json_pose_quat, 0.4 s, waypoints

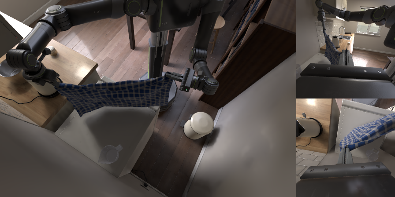R 377 -686 448, -7 3 -100, 48 88 -1, 2. L 453 -136 436, -57 -82 -5, -82 58 0, 2. Camera 836 -354 1103, -38 11 -92, 25 97 1
{"right": {"position": [0.377, -0.686, 0.448], "rotation": [0.040, -0.245, -0.969, -0.007], "gripper": 0.002}, "left": {"position": [0.453, -0.136, 0.436], "rotation": [0.610, 0.335, -0.644, 0.317], "gripper": 0.002}}

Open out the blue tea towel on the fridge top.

{"right": {"position": [0.376, -0.691, 0.433], "rotation": [0.045, -0.382, -0.923, -0.011], "gripper": 0.000}, "left": {"position": [0.452, -0.140, 0.423], "rotation": [0.616, 0.319, -0.654, 0.303], "gripper": 0.000}}
